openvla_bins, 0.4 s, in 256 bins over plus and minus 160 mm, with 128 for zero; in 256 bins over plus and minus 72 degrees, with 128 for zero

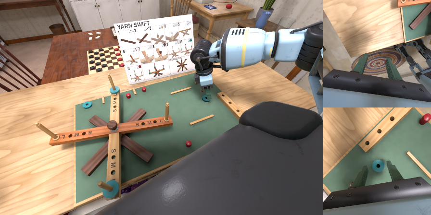R 225 -75 635, 37 62 69, -14 77 -62, 54. L -459 148 198, 0 62 78, 99 12 -10, 50. Base. Head -30 51. Camera 1312, 0 -62 -78

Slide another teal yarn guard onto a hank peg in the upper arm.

128 136 138 128 127 128 126 128 128 128 128 128 128 117 128 128 128 128 128
